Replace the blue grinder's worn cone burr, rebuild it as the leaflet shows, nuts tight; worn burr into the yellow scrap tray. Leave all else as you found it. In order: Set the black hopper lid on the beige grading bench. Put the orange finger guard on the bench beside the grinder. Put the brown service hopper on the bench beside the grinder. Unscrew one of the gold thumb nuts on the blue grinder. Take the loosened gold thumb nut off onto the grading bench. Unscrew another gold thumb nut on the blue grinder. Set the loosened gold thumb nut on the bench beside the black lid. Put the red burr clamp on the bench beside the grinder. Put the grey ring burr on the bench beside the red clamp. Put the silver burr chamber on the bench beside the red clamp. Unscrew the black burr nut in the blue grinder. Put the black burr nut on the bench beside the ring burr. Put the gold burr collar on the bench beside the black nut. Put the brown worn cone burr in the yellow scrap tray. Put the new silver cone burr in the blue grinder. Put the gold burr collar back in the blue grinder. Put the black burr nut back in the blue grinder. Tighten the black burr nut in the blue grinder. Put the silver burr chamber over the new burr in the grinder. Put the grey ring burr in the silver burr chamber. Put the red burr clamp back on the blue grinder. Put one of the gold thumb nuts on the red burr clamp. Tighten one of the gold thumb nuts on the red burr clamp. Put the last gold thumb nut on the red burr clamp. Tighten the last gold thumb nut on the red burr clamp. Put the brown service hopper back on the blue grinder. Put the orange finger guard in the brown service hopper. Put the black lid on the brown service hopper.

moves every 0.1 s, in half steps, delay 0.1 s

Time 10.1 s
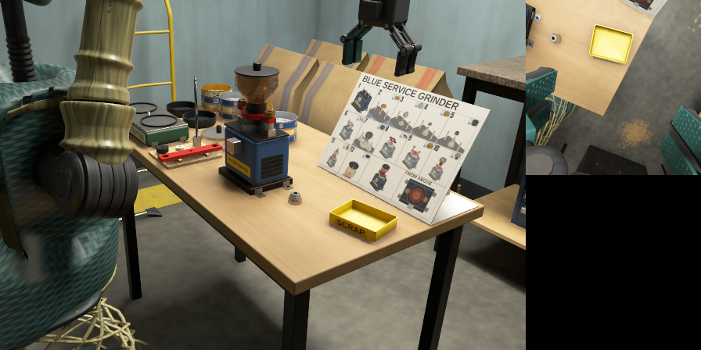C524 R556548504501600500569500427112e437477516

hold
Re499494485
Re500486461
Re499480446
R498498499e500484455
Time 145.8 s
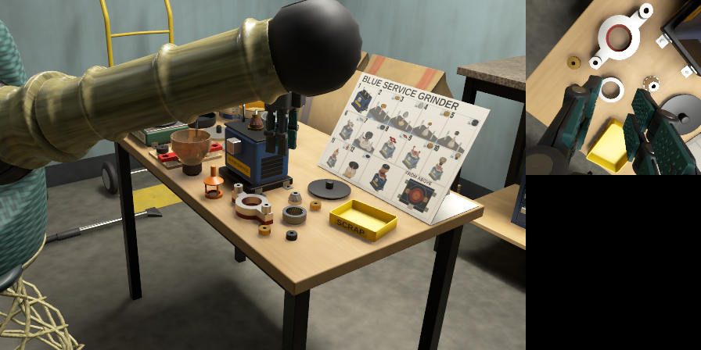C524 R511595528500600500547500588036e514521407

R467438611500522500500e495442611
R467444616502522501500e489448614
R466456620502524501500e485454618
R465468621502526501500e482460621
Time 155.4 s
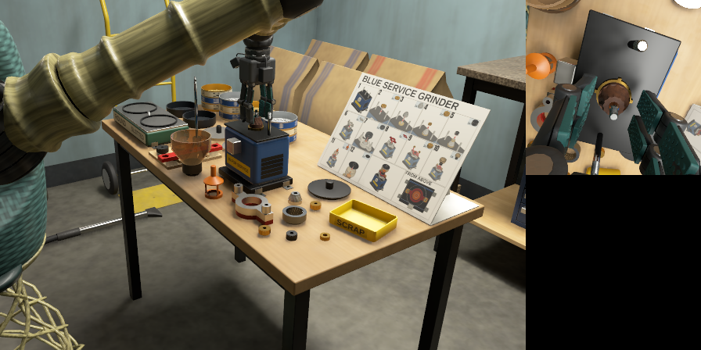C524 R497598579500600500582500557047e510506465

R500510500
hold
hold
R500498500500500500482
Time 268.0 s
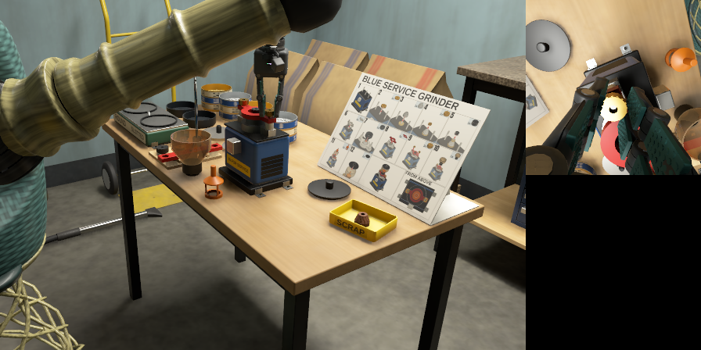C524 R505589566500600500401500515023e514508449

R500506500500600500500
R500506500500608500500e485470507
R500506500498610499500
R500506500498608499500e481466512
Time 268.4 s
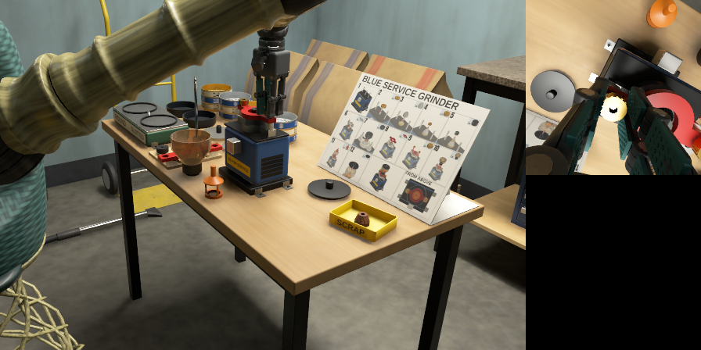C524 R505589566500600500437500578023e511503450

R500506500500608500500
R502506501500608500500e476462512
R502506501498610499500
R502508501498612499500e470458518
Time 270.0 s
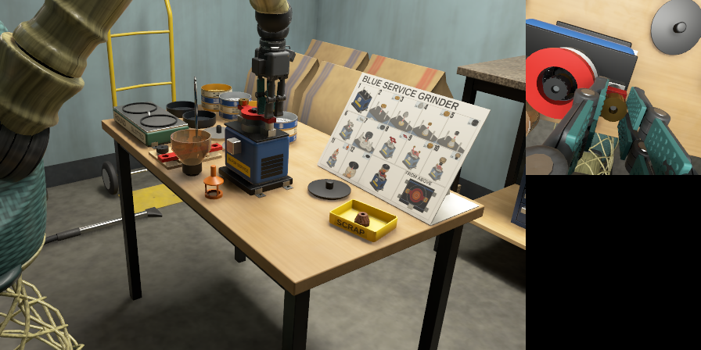C524 R506589566499600501545501411023e476465471

R502510501498614499500e422470565
R502510501498614499500e421476569
R502510501496614499500e421482569
R502510501496614499500e420488570
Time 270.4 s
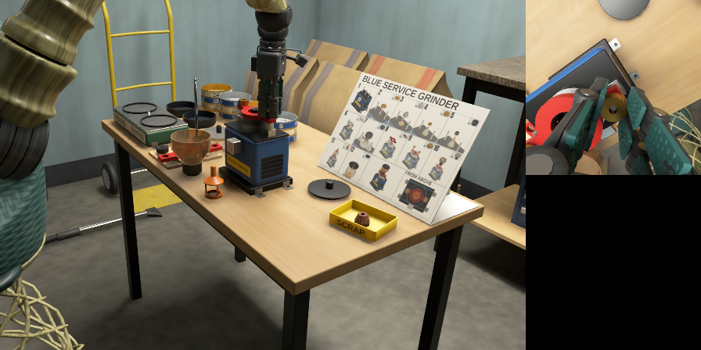C524 R506589566499600501462500407023e460458483

R502510501499614497500e419492572
R502510501499614497500e421498575
R502510501497614497500e422506576
R502510501496616499500
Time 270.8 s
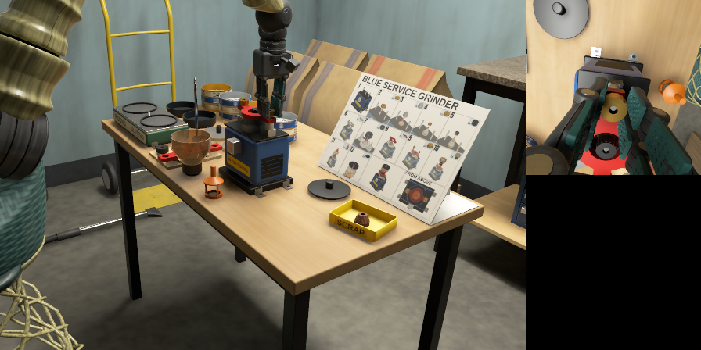C524 R506589566499600501406500467023e444456497

R504510501498616499500
R504510501499604497500e437520564
R504510501497584497500e467514537
R504510501499554497500e486508520
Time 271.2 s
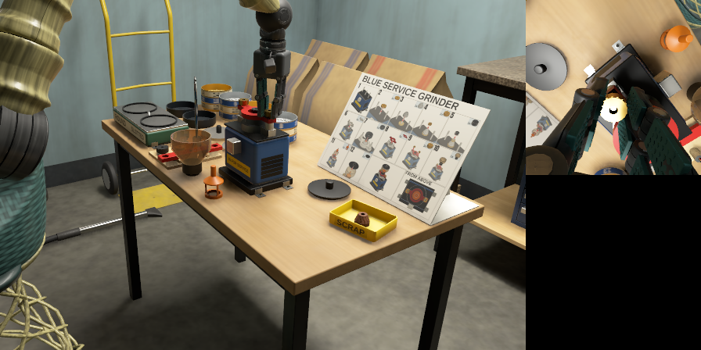C524 R506589566499600500410499545023e429458510

R504510500500524500510e496504511
R504510501500488500500e510500495
R502506501501456498500e528494476
R499500497501426498500
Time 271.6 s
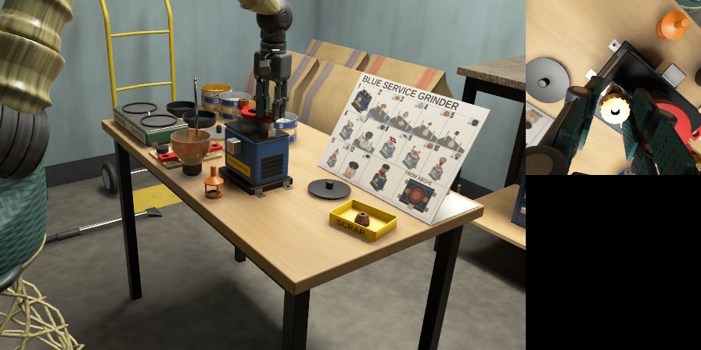C524 R506590567499600500414499551033e428459512

R499500497500402500500e562488444
R499500502500390500500
R500500500500386500500e574494434
R498500499500388500500
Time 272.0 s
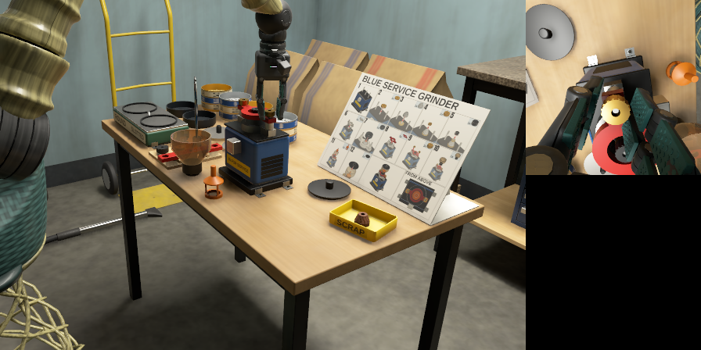C524 R506590567500600500402500479033e440457501

R500498500500388500500e578506435
R500498500499388502500
R500498500501388503500
R499500502502388501500e576524439
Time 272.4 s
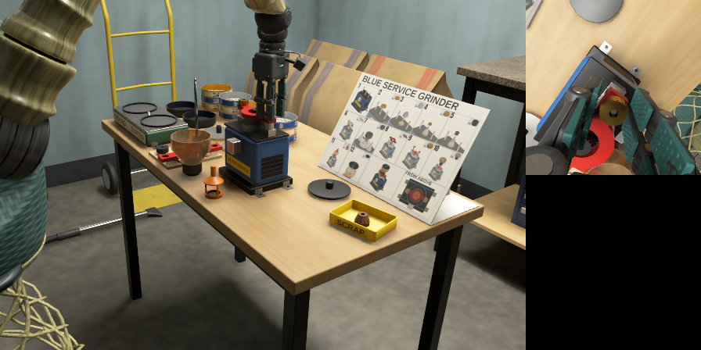C524 R506590566500600500452500412033e456457487

R498500499500388500500
R500500500500390500500e574534445
R499498502500388500500
R500498500499388502500
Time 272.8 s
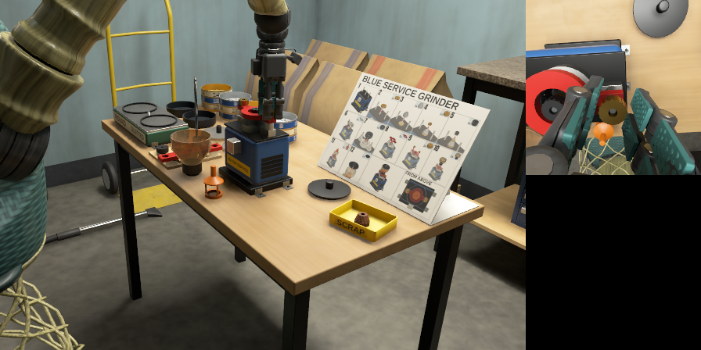C524 R506590566500600500533500406033e472463474

R498498499499388502500e569546453
R498500499500388500500
R500500500502388501500e560550460
R499500502499388502500
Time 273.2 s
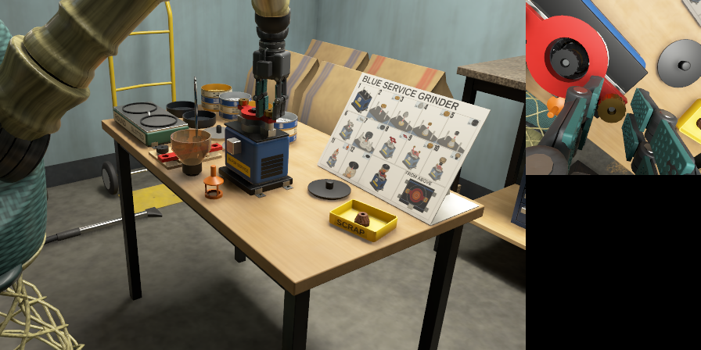C524 R506590566500600500593500464033e487473464

R499500502500388500500e552554468
R497500501500388500500
R498500499500388500500
R498500499500388500500e540550479
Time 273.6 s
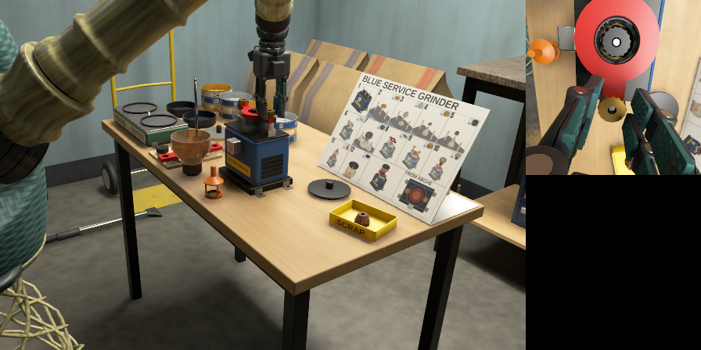C524 R506590566500600500589500546033e498484457

R498500499499392502500
R500500500499392502500
R499500502500392500500e528542487
R497500501500394500500
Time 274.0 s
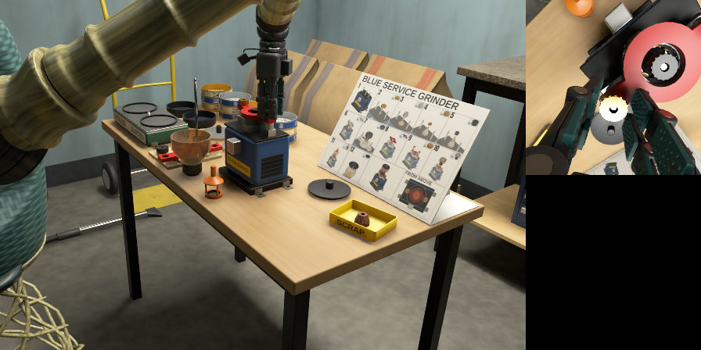C524 R506590566500600500526500596033e505493453

R498500499500392500500e524540488
R500500500500394500500
R500500500500394500500e521536491
R498500499500392500500
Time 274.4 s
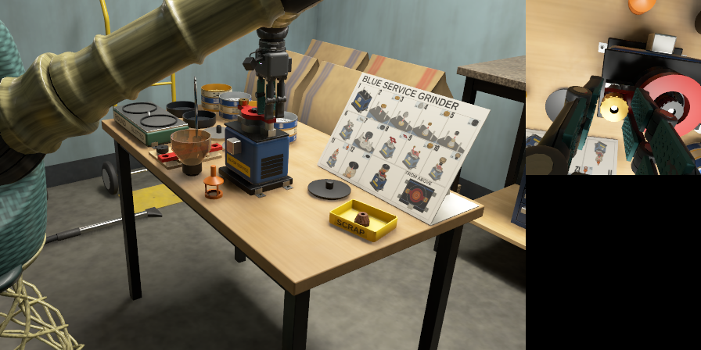C524 R506590566500600500449500586033e510502450

R498500499500392500500e517536494
R497500501500396500500
R499500502500410500500
R500498500500432500500e510520497
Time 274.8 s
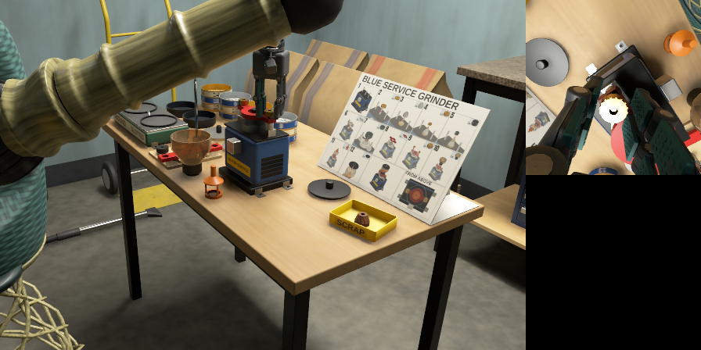C524 R506590566500600500403500524033e514509449

R498498499500464500500
hold
R499500502
hold
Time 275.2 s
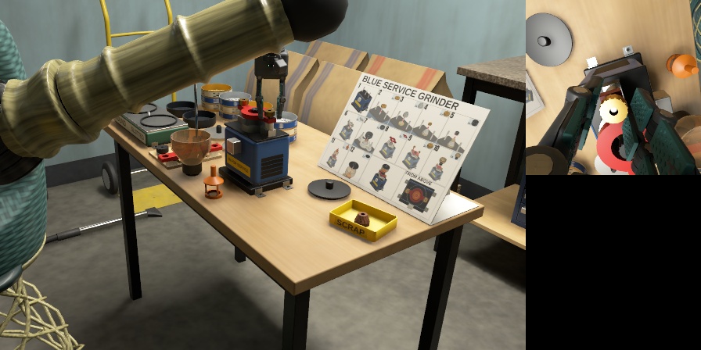C524 R506590566500600500400500501033e515512448

hold
R500500500500500500487
R498500499500504500500
R498498499500514500500
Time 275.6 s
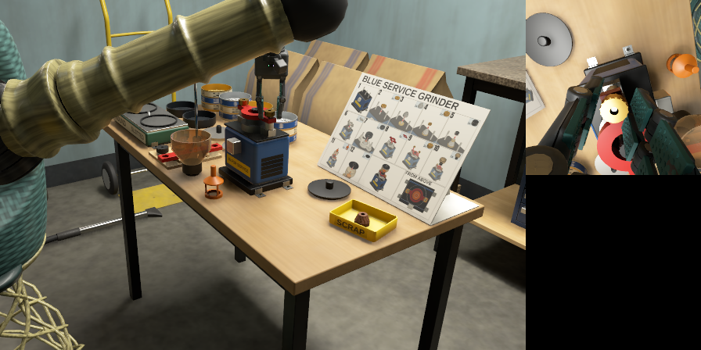C524 R506590566500600500400500501027e515512448

R500498500500536500500
R500498500500560500500e492484504
R500498500498584499500
R500498500500598500500e486472508
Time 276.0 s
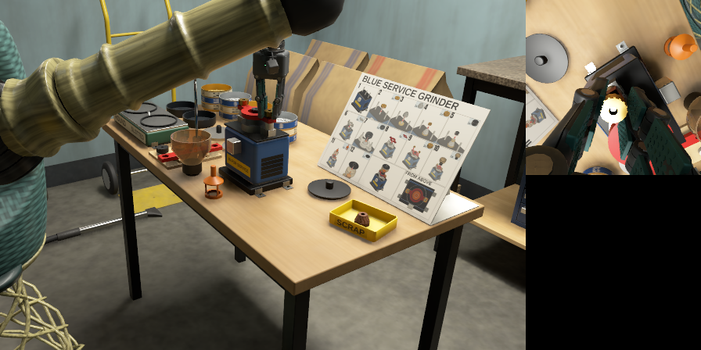C524 R505590566500600500406500534023e514509449

R500498500500606500500
R502498501500608500500e483468506
R502498501498606499500
R502500501499606497500e479466509
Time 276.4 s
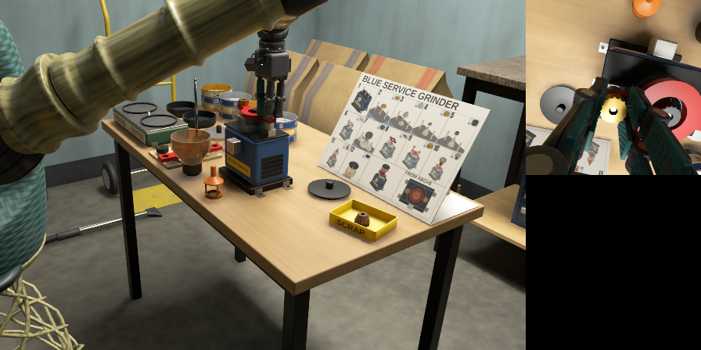C524 R505590566499600500459500591023e511503450

R502500501499606497500
R502500501501608498500e476460512
R502500501501608498500
R502500501498606499500e470458517
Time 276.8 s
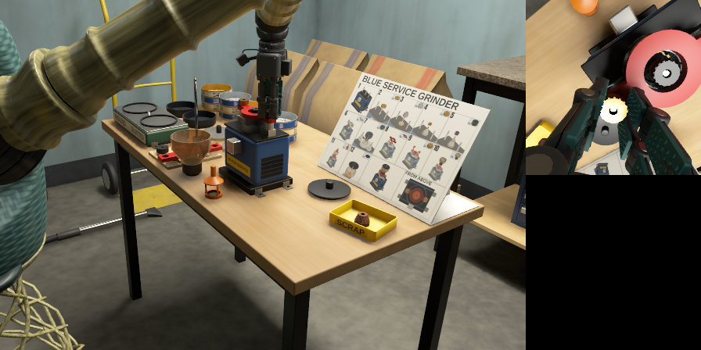C524 R505590566499600500537500593023e506495452

R502500501498608499500
R502500501499610497500e463454518
R502500501499612497500
R502500501500612500500
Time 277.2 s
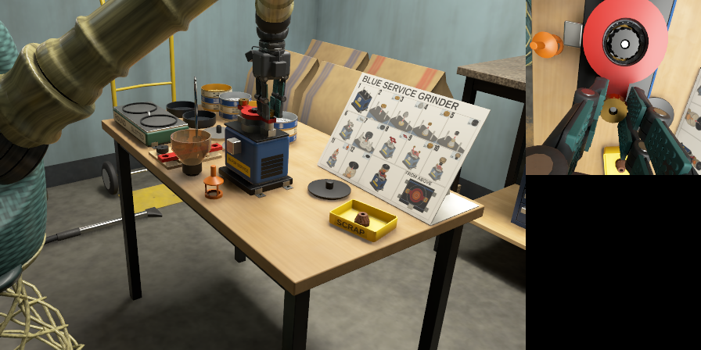C524 R506590566499600500593500536023e499486456

R502500501500614500500e453448529
R502500501499612497500
R502500501499612497500e443450538
R502500501498612499500
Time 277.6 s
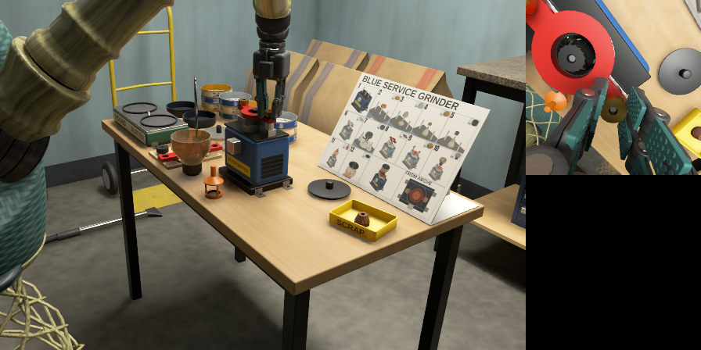C524 R506590566500600501589501454023e489475462

R502500501498612499500e436454544
R502500501499612497500
R502502501499612497500
R502502501498612499500e428464556
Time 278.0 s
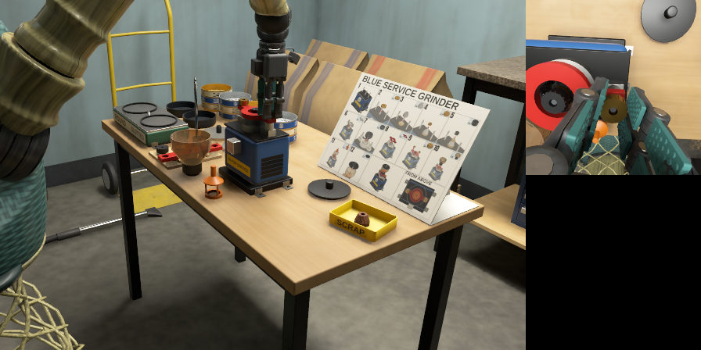C524 R506590566499600501525501403023e476465471

R502502501498612499500
R502502501499612497500e424474561
R502502501497612497500
R502502501498612499500
